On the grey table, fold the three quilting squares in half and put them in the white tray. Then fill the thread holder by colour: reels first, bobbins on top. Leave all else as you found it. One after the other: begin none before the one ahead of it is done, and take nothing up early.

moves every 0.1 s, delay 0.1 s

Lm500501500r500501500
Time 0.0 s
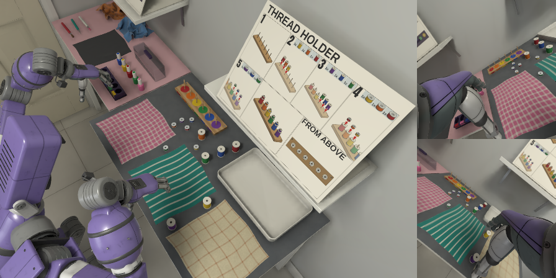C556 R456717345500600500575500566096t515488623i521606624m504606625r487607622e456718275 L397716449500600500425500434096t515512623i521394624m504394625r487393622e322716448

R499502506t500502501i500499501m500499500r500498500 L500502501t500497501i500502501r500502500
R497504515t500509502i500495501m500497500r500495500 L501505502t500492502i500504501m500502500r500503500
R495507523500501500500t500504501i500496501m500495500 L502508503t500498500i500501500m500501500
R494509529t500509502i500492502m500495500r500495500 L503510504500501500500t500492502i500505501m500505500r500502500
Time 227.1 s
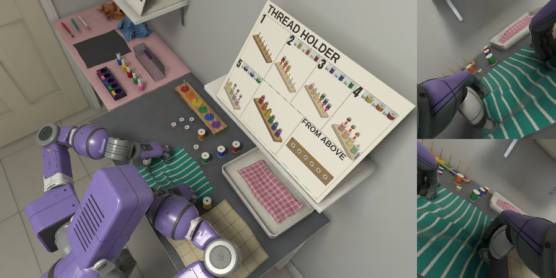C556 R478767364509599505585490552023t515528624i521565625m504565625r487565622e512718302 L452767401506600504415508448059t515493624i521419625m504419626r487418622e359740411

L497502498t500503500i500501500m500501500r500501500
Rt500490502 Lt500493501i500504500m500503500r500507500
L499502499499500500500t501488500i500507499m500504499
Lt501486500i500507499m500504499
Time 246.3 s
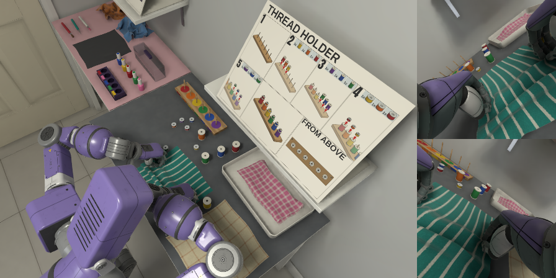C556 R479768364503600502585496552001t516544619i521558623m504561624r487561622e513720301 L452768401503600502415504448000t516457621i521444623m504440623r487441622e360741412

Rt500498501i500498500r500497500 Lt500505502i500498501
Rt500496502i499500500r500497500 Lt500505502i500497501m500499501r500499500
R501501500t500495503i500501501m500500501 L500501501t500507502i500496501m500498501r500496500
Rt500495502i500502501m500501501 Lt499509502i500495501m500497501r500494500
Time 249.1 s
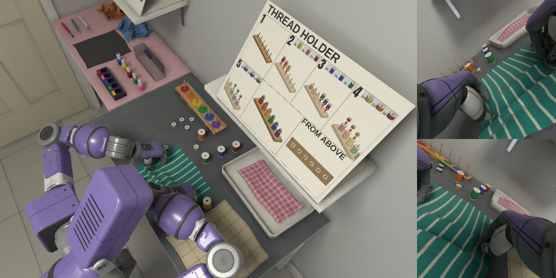C556 R480767364503600502585496552000t515541622i520555625m504555624r487552621e514720300 L452767401503600502415504448025t515475626i521435625m504435626r487435622e360740412

R500496500 Li500499500m500499500r500499500
R500495500 L499499500t500500499
R500495500 Lt500499499m500499500r500499500
R500494500 Lt500496499
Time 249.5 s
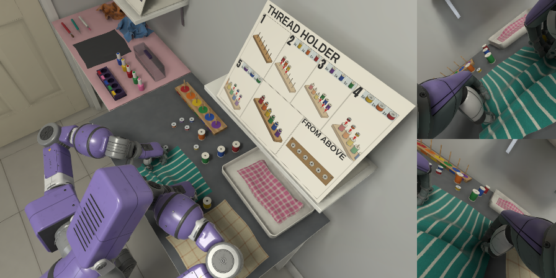C556 R480765364503600502585496552000t515541623i520555625m504554624r487552621e513719300 L452767401503600502415504448030t515479625i521434625m504434626r487434622e360740412

R500494500 Lt500496500i500499500m500499500
R500494500 Lt500496500
R500496500
R500496500 L500499500
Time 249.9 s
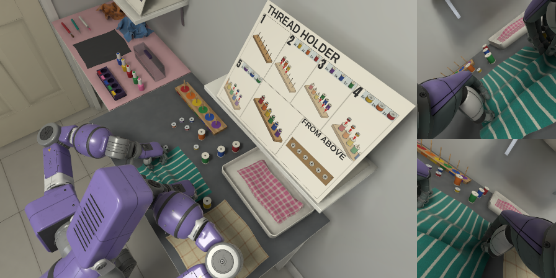C556 R480763364503600502585496552000t515541622i520555625m504554624r487552621e513717300 L452767401504600502415504448026t515474625i521433625m504433626r487433622e360740412

R500497500
hold
hold
L500500500500500499500
L500499499502500497500m500499500r500499500
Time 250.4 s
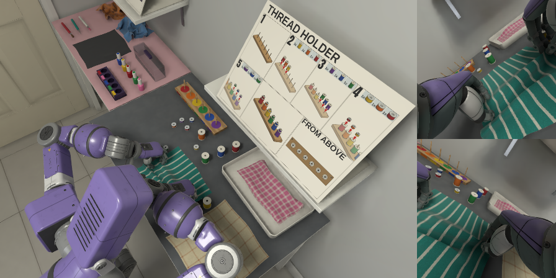C556 R480762364503600502585496552000t515541622i520555625m504554624r487552621e513717299 L452767401504600502415504448026t515474625i521433625m504433626r487433622e360740412

R500499500 L499497498503500495500t500501500i500499500
L499496498503500495500
R500499500 L499497498503500495500t500502500i500498500m500498500r500498500
R500499500 L501498500t500502500i500498500m500498500r500497500
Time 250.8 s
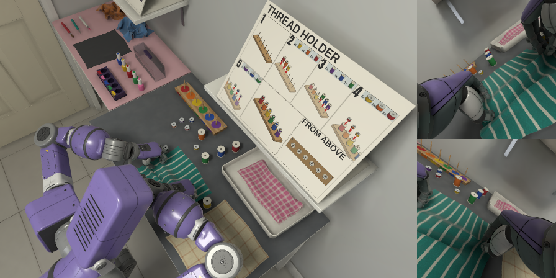C556 R480762364503600502585496552000t515541622i520555625m504554624r487552621e513717299 L452766401508600505415510448027t515474625i521432625m504432626r487432622e357739411

R500498500
L503500502t500505500i500496500m500495500r501495500
R500498500 L503500502t500502500i500498500m500498500r501499500
L503500502t500505500i500495500m500495500r500496500
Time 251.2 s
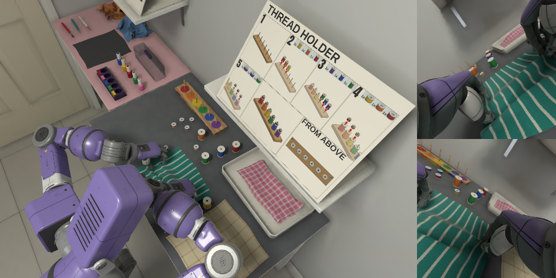C556 R480761364503600502585496552000t515541622i520555625m504554624r487552621e513716299 L452765401512599507416514448033t515477625i521429625m504429626r487428622e357739410

R500498500 L502500501
L502502501499500501500
R500499500 L501503501499500502500
R500499500 L501505500498500504500
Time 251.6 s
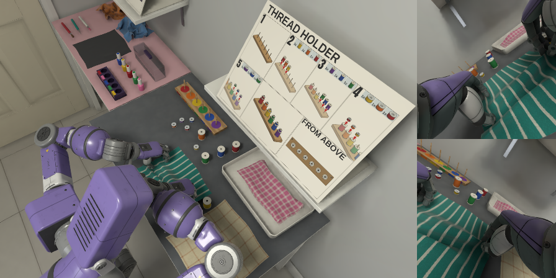C556 R480760364503600502585496552000t515541622i520555625m504554624r487552621e513716299 L453765401511599507415513448042t515481625i521425625m504424626r487424622e358740411

L501506500497500505500
L501505500497500504500
L500504501498500503500
L500503500499500502500
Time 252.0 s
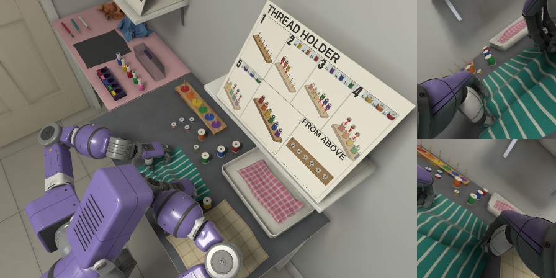C556 R480760364503600502585496552000t515541622i520555625m504554624r487552621e513716299 L453767401505600503415506448042t515482625i521424625m504424626r487424622e361740412

R500500501 Lt500501500
hold
hold
Lt501501500m500501500
